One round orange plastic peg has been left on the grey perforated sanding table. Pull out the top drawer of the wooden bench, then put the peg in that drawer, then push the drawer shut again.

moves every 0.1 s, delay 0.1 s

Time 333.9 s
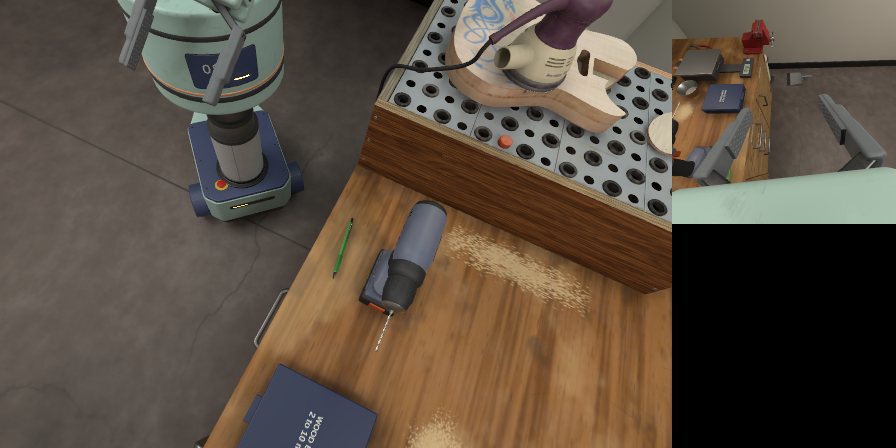C564 R461572321466554423406486532080e447466415

hold
R500506498503499497500
R500517496508497491500
R500528493513495486500
R499534492517494483500
R500536492518494482500
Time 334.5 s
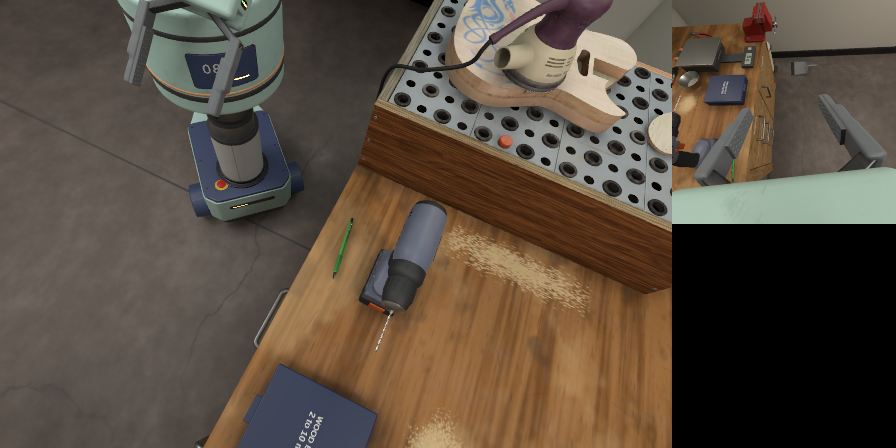C564 R462577319473563427404492528080e446466414

R500538491518495481500
R500541490517496480500
R500544489517496479500
R498549487516497479500
R497554485516498479460
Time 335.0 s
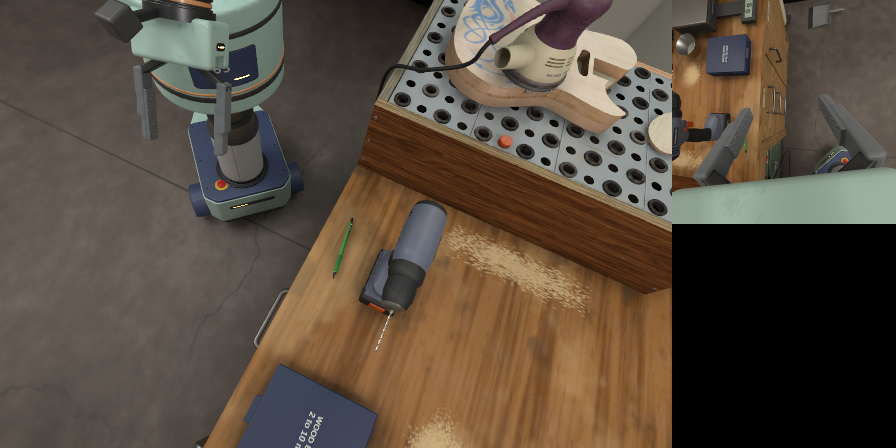C564 R462595315498584446403512522080e440470402

R495561481515501480460
R494566479514503482460
R493569477512505485500
R493570477510506488460
R494571476508507490478
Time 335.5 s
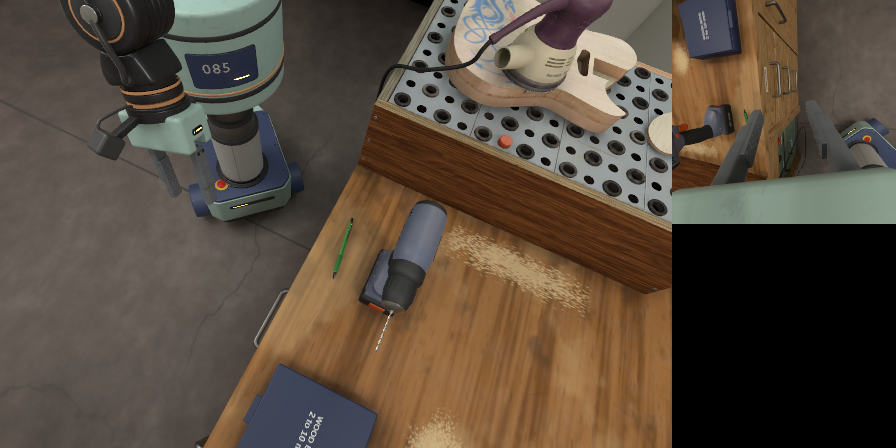C564 R460617308515591461408527528035e429481381

R495572476507507492500
R498572476506506492500e520554446
R500571476505505491500e520557449
R504570477503503489500e514561453
R508569477501500485500e498567457
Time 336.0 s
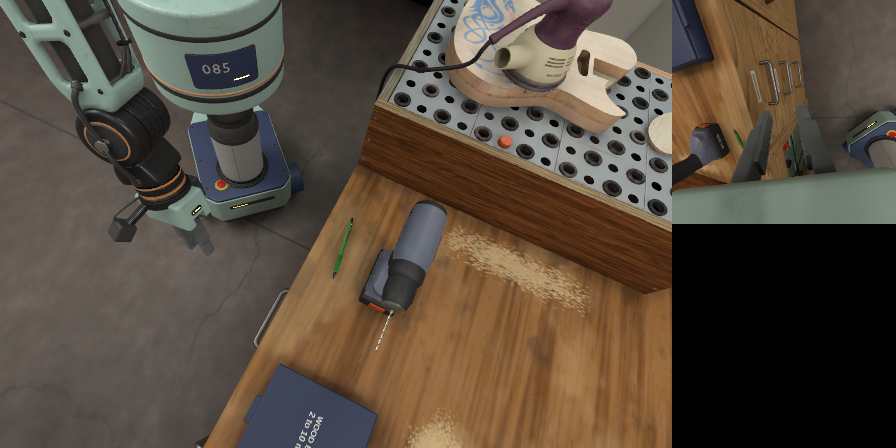C564 R460648298525592469415536539026e431507354

R511565478499498482500e483571463
R514561479497496478500
R517553482496495476500
R520545485494494475500
R520538488493494475500
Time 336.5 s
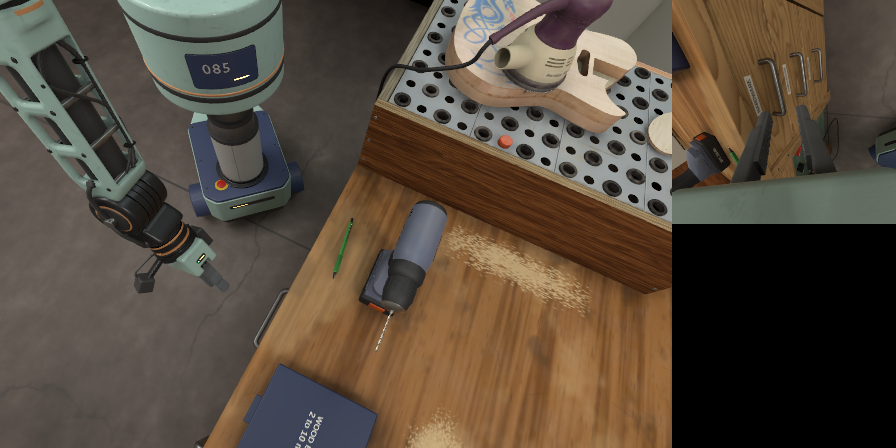C564 R464670291547583470425556536026e425529343

R521532489493494476500
R516524493494495481500
R509514495496497488500
hold
hold
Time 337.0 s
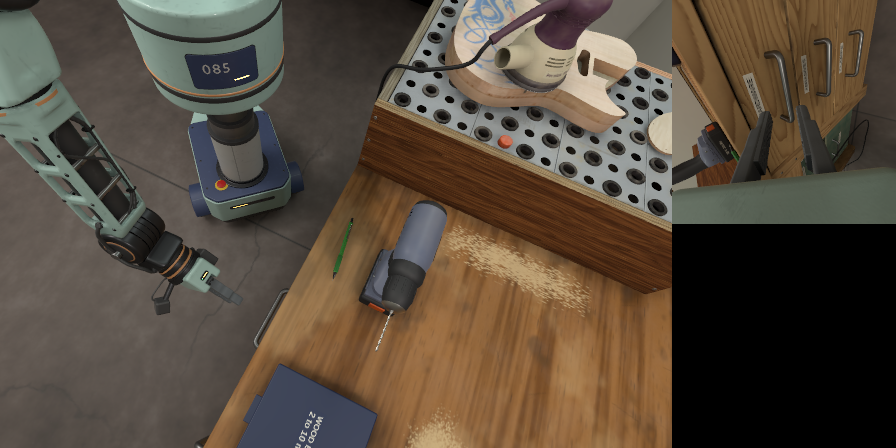C564 R471681288569566469440575527026e416553339

hold
R502501500
R510509499
R519518497
R529528494
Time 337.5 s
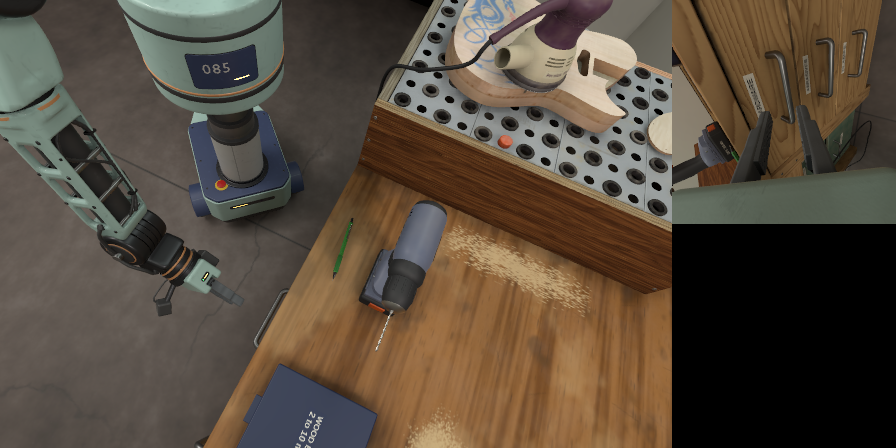C564 R473683287569565468441576527026e417556339

R533532492
R534534491
R533532490
R528526489
R523520490
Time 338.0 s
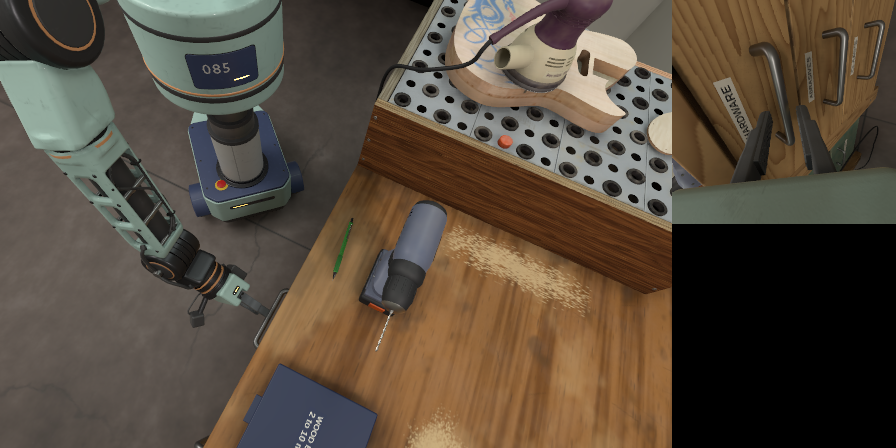C564 R484694285569565469441576527026e424567337

R514513493
hold
hold
R501500501500500500473
R500499501
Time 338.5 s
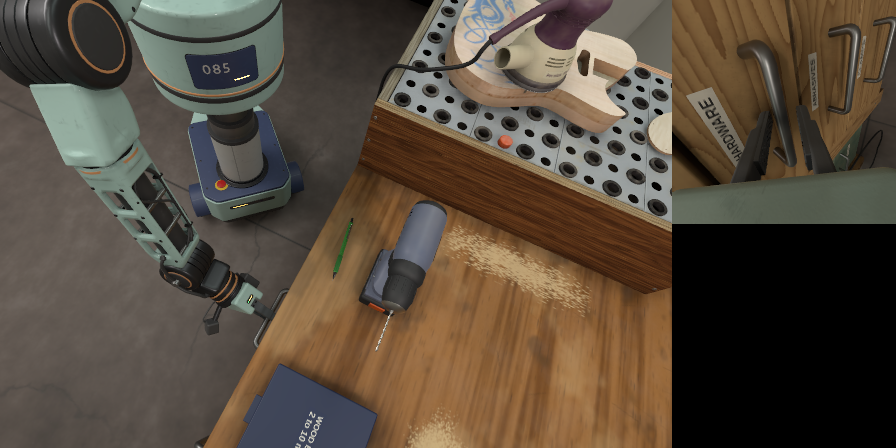C564 R489698283569565468441576526026e429574337

hold
hold
hold
hold
hold
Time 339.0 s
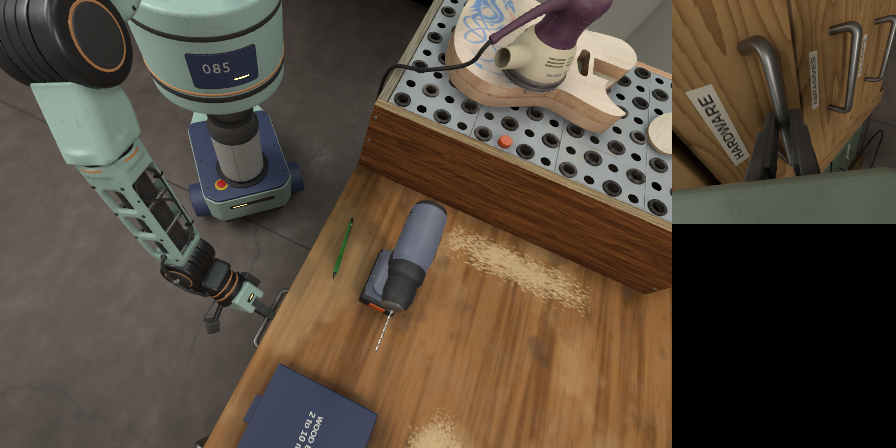C564 R490698283569565469441576526011e429574337

hold
R491499502
R483500506
R470500513
R459500518e468493506
R450500522e462491508
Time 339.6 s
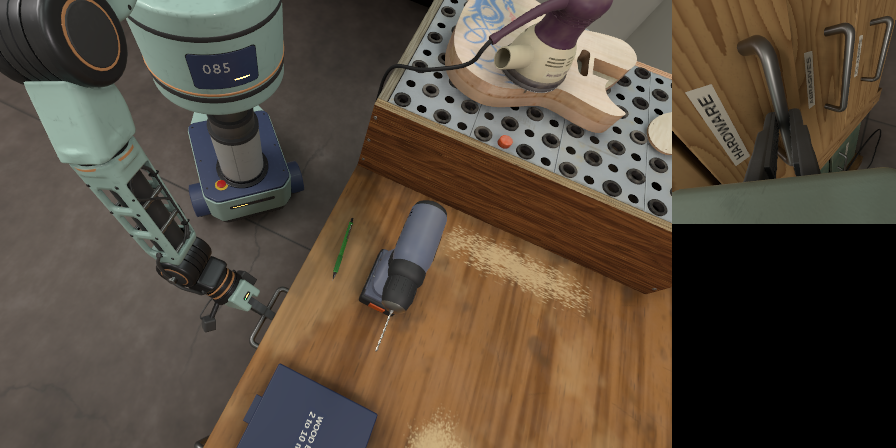C564 R487698284569565469441576526011e427573337

R443500526e460492509
R440500527
R438500528
R438500528500501500500
R437500529
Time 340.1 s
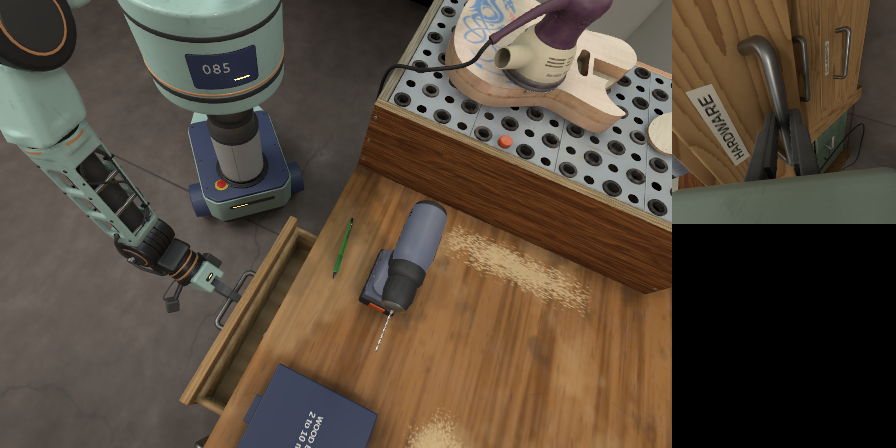C564 R467698293570565469441576526011e413570340

R437500529
R437500529
R438500528
R438500528
R441500527
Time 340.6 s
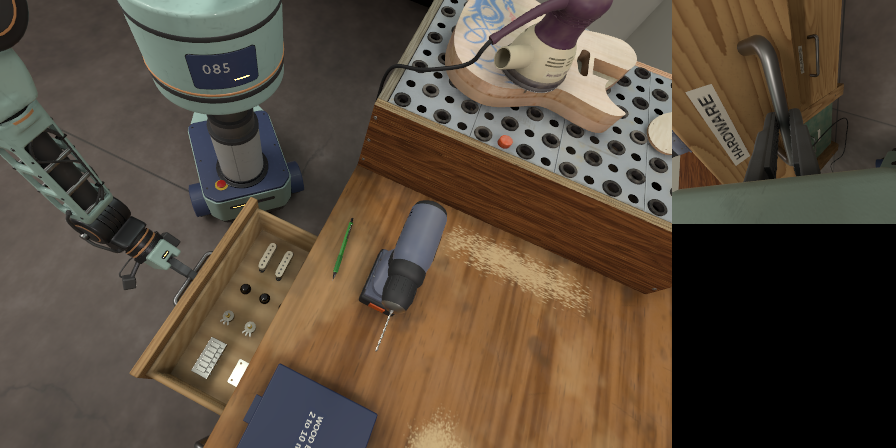C564 R444698304570564469441576526011e399568344

R446500524
R455500520
R464500516
R476500510
hold
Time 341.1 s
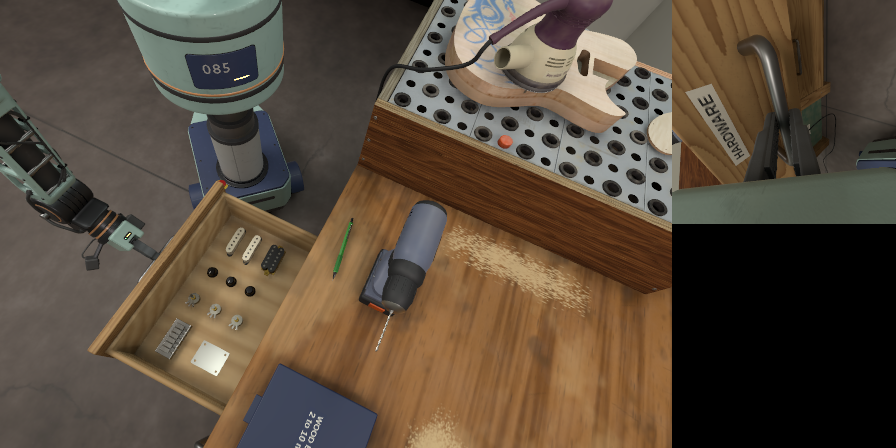C564 R425698313570564469441577526011e390567349

hold
hold
hold
R500500500500500500500
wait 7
R500500500500500500515
hold
hold
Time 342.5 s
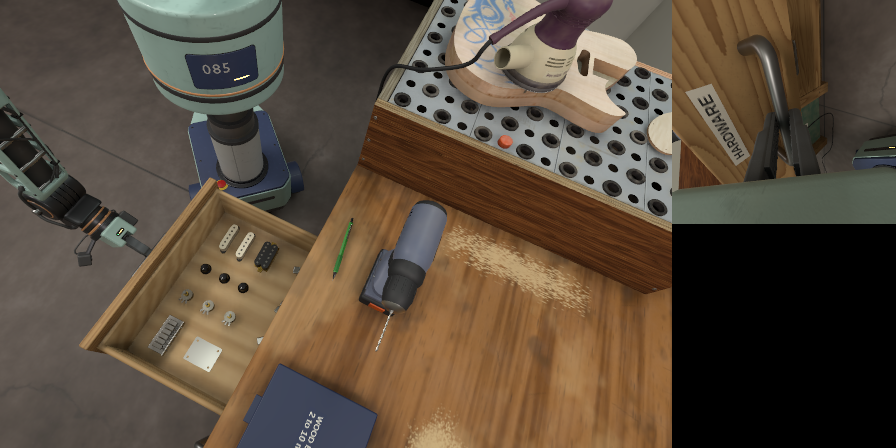C564 R422698314570564468441576526011e389567350

hold
R498498501
R490491504
R481482508
R473469514498498501500
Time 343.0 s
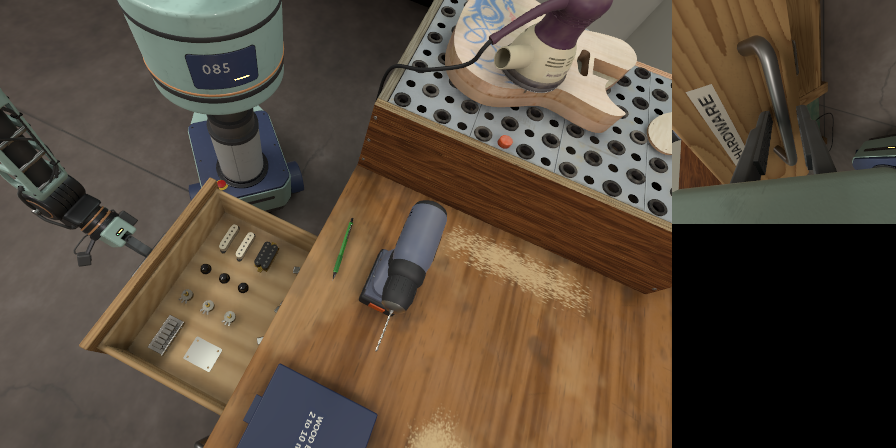C564 R420697314570564468441576526026e388565350

R472456517495495501500
R487444517492491502500
R507436514490488502500
R525433511489486502500
R535432508488485502509
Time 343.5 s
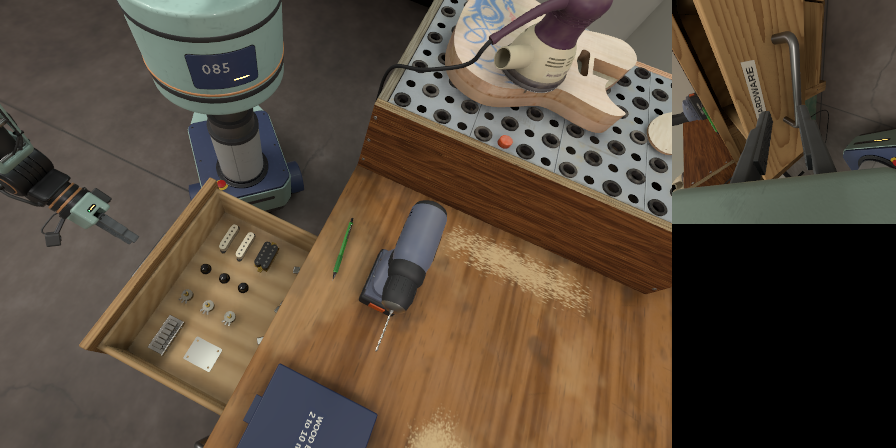C564 R414682319571564469438577517026e385551353

R540433507488484502500
R542433506488484503500
R543434507488484503500
R543434507488485503500
R544435507488485502500e525443518
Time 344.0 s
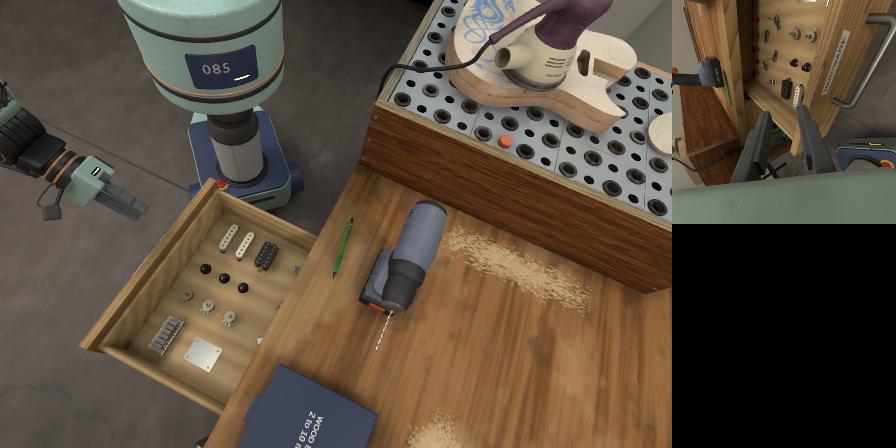C564 R428656322574562473435575492026e392527356

R546437507488485502500
R548439508488484502500
R551441508488484502500
R554443508488484502500
R556446509488485502500
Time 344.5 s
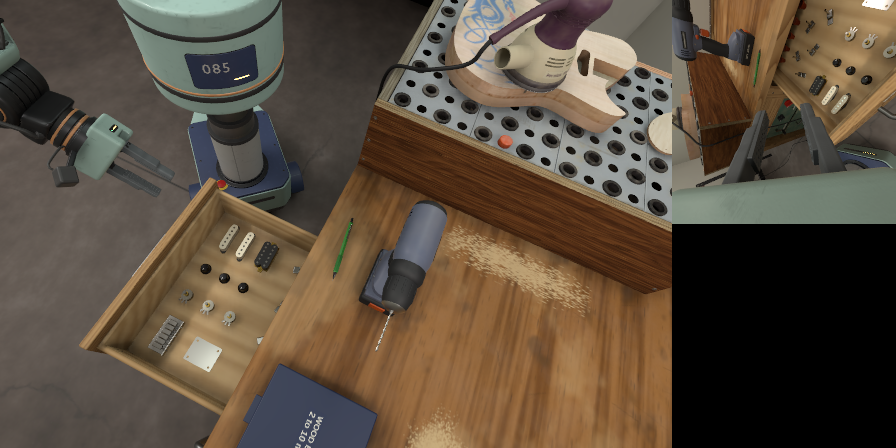C564 R446632326577560479437570467035e403505364

R558449509488485502500
R560452510488485502500
R563455510488485502500
R565458510488485502500
R567462510488485503500
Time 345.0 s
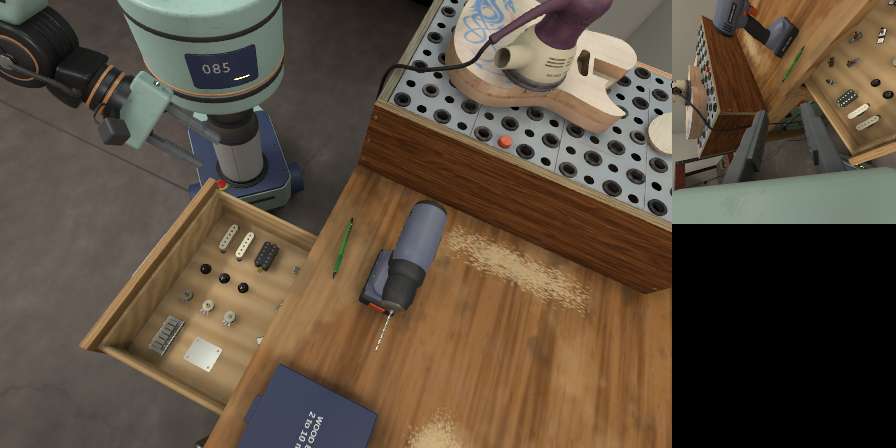C564 R470611330579559486445560442035e420487376

R569465511488485503500
R570469511488485502500
R572472511488485502500
R573476511487485502500
R574479511487485502500
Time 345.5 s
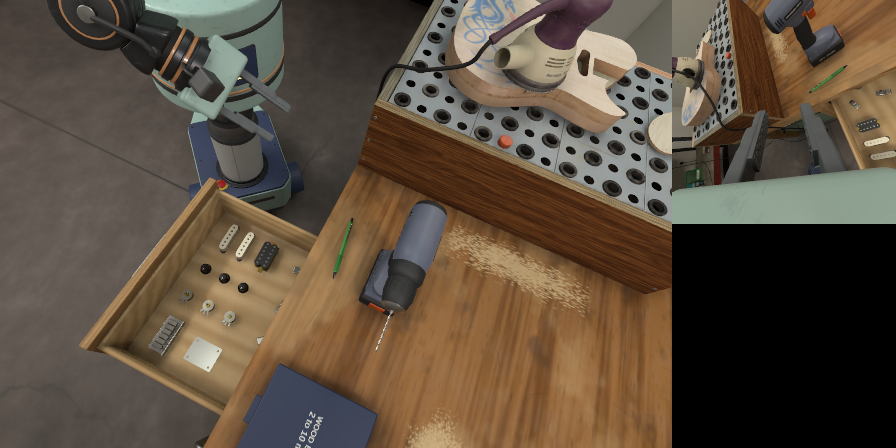C564 R494599334580560491455549425035e430480382

R574482511487485503500
R574485511488486502500
R575487511488485503500
R576490512488485502500
R576491511488485502500
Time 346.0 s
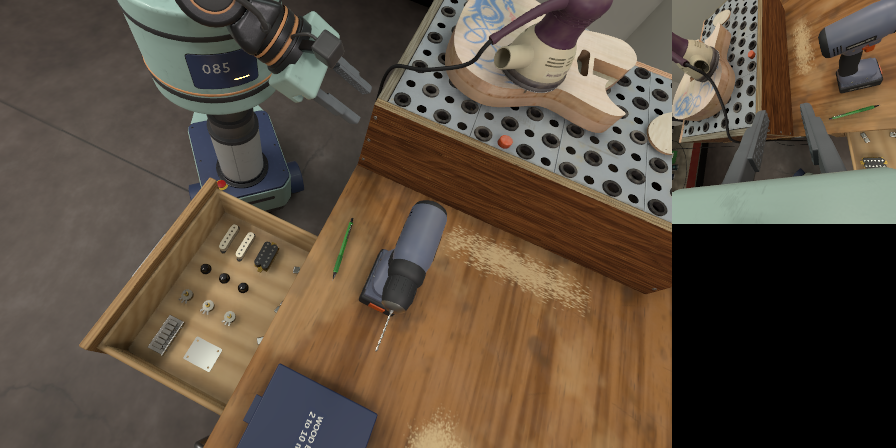C564 R523593339579561497470534411035e442478384

R576491511488486502500e529509491
R576491511488486502500
R575491511487486503500
R575494511487485503500
R574499511487485503500
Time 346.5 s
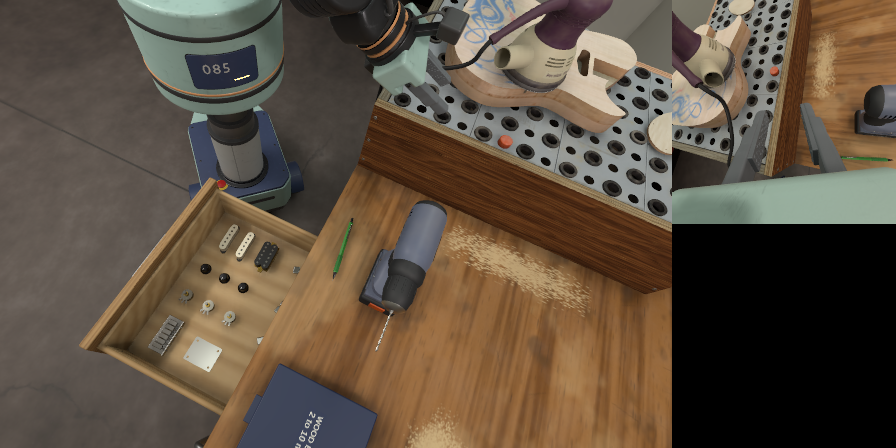C564 R552589344577564503488518402035e454481381

R572510510488485502500
R566521508489487502500
R555528506491490501500
R541529504494494501500
R524521502
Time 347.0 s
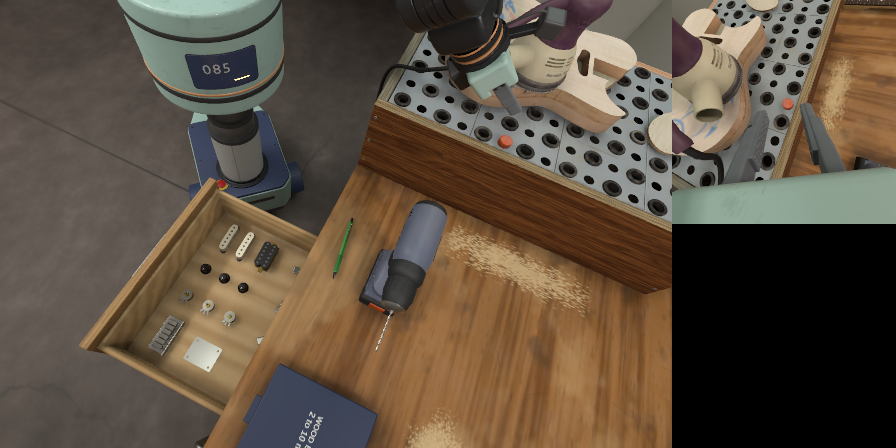C564 R579594348574567507507502400035e472490377

hold
hold
hold
hold
R504509501
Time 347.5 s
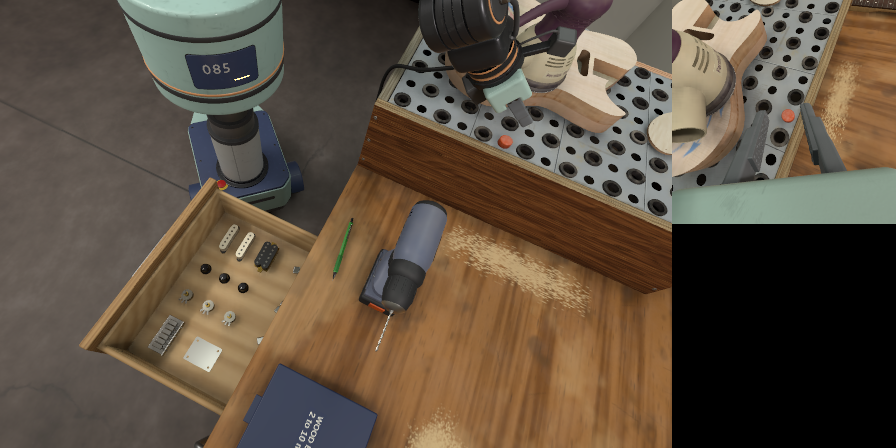C564 R585599349574567507509500400035e476495373

R509519501
R514529502
R515535502
R512534502
R509532501
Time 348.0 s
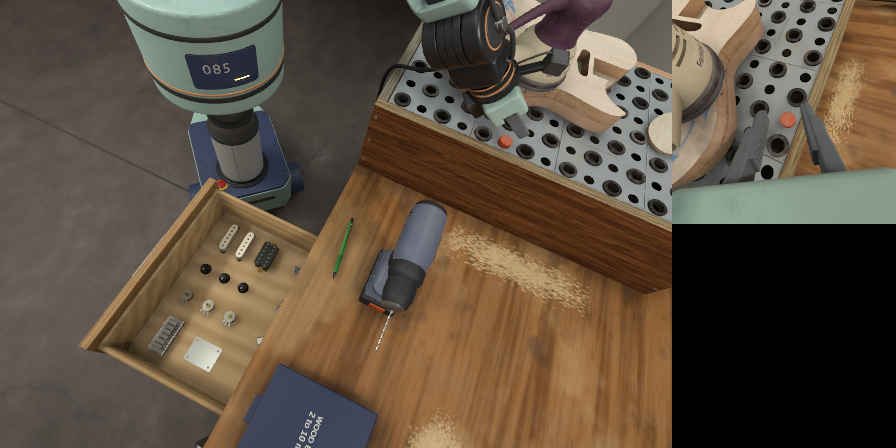C564 R589607350574567507510500400035e479501369

R505527500
R503521500
R501513500
hold
hold
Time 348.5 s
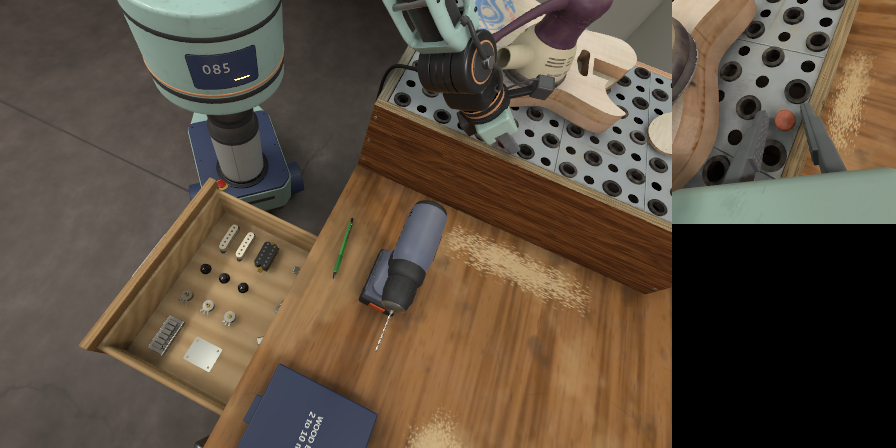C564 R591617350574567507509500400035e480510361

R500500500500500500464
hold
hold
hold
hold
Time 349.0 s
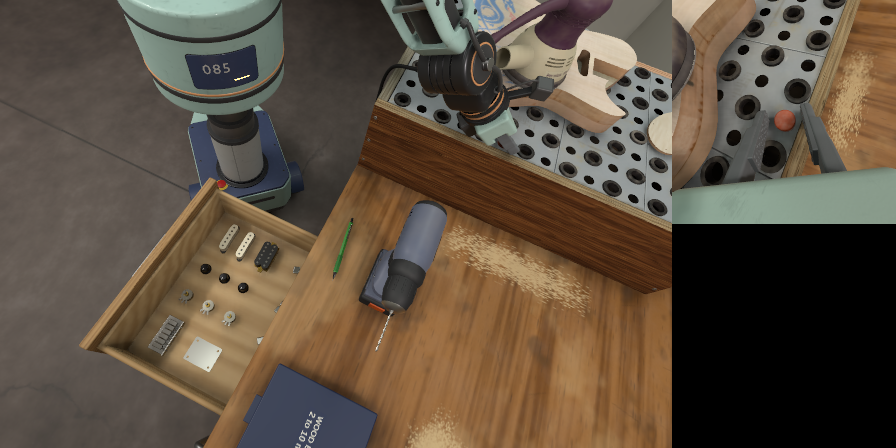C564 R591617350574567507509500400032e480511361

hold
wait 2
R499494500
R499487500
R500476500
R498467500
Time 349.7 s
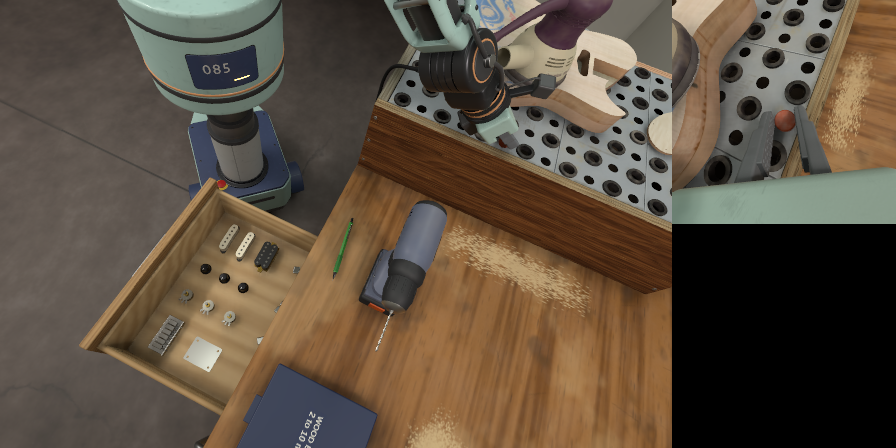C564 R591615350574567507510500400022e480510362

R492455497500503500500
R482449494500507500500
R464456488500510500500
R446470482500512500500e452470509
R433486477500512500500e440480496
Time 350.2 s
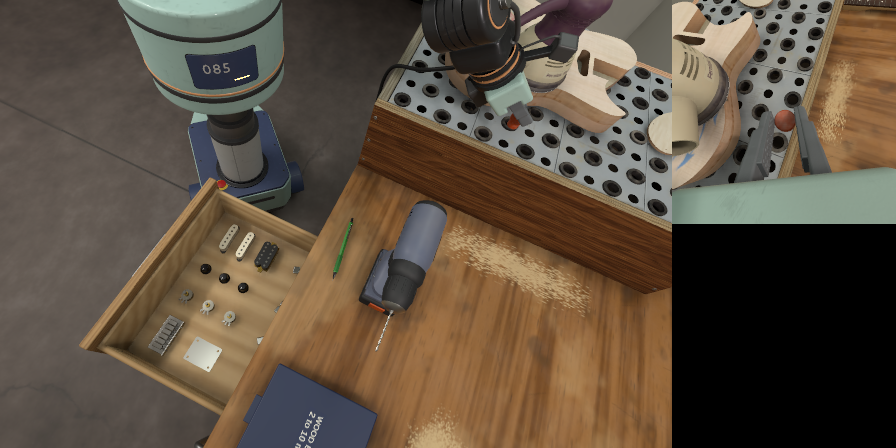C564 R582598347574567500501500400022e473494373

R426496475500513500500e435488491
R424502475500513500500
R424505476500513500500
R424508475500513500500
R425511474500513500500
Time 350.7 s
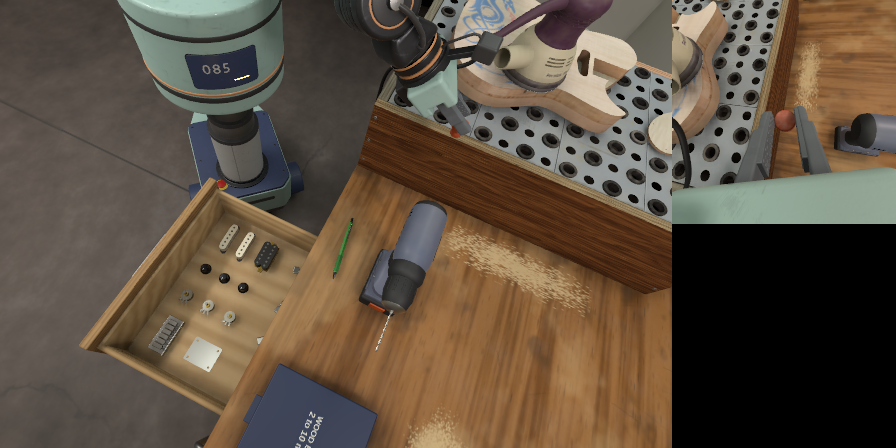C564 R557598337574567489485500401022e455489371

R425514473500513500500
R426517472500513500500e476495504
R427520472500513501500
R428523472500513501500
R429528471500513500500e486506492
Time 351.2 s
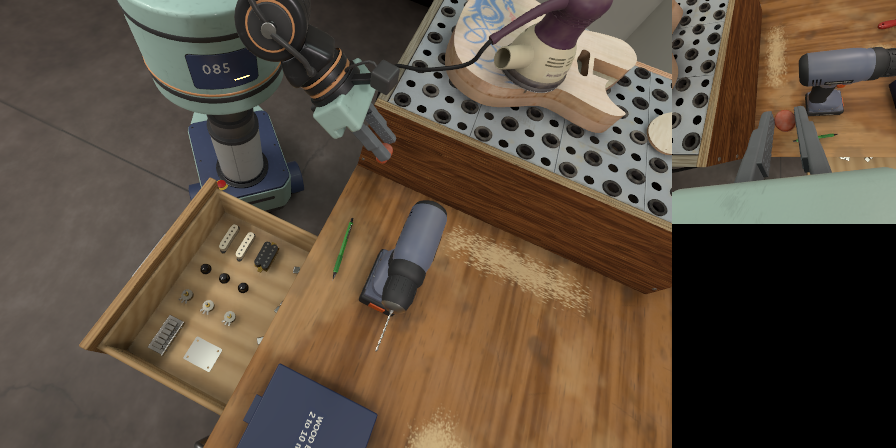C564 R526605324570567475467500406022e444486374

R431531471500513500500e491510487
R433536471500513500500e498514483
R435539471500514500500e503519479
R438543471500514500500e509524475
R441546470500514500500e513530471
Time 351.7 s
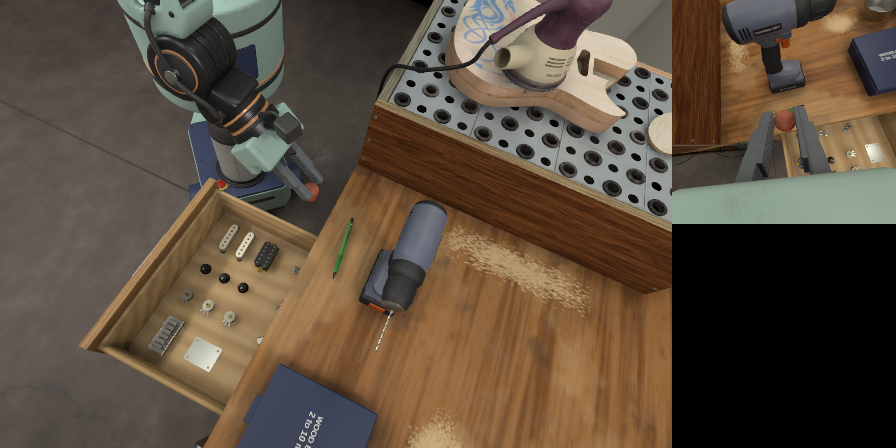C564 R503617314566567465452500412022e442490369

R444550470500513501500e521536468
R447554471500513501500e529543465
R452558472500513501500e537551463
R458562472499514500500e544560463
R467567473499514500500e550569465
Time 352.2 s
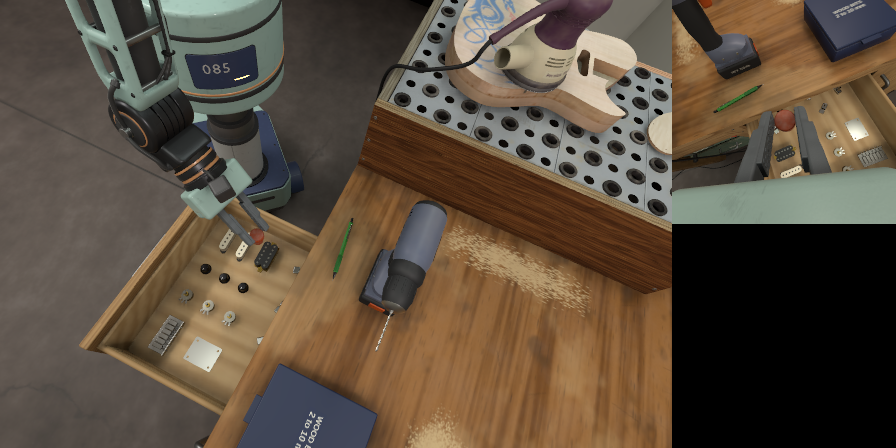C564 R482637302558567454438501422022e450503357

R475571474499514501500e556578469
R485573475499514501500e561584476
R492574477499513501500e555585482
R500576479500513500500e550586489
R505576481500513500500e541584494
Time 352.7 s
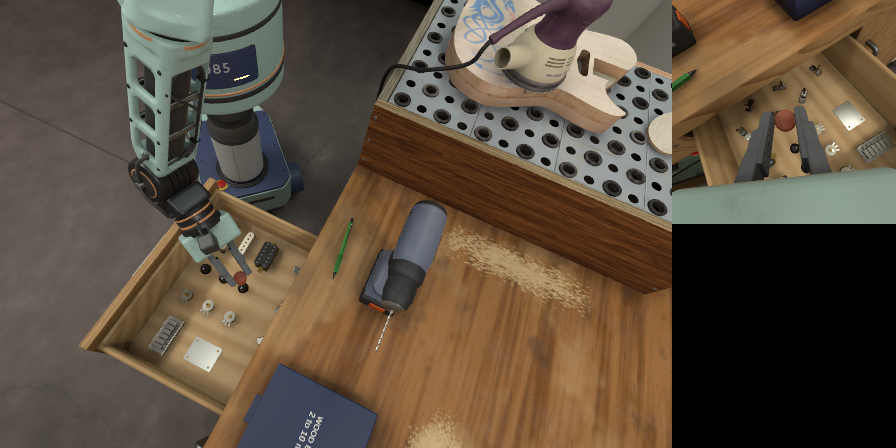C564 R474664291549567444425500434022e470532346

R508575483500510500500
R508571486
R506563491
R504554496
R503540499
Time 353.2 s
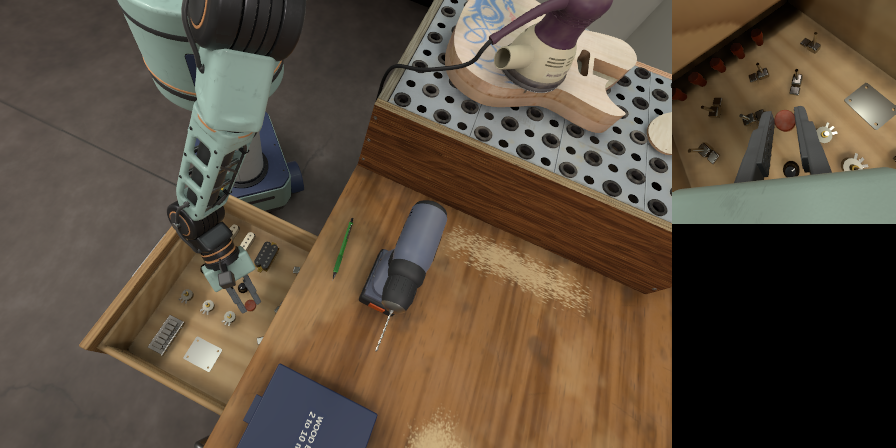C564 R477693285543567440419500441022e480566344

R502528500e504530503
R501516500
hold
R500503501
hold
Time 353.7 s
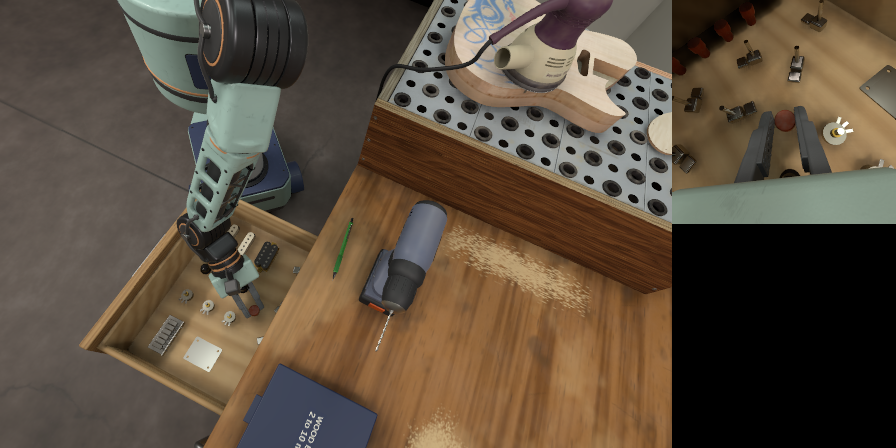C564 R477701285543567440419500442022e481574345

hold
R500500501500500500514
hold
hold
hold
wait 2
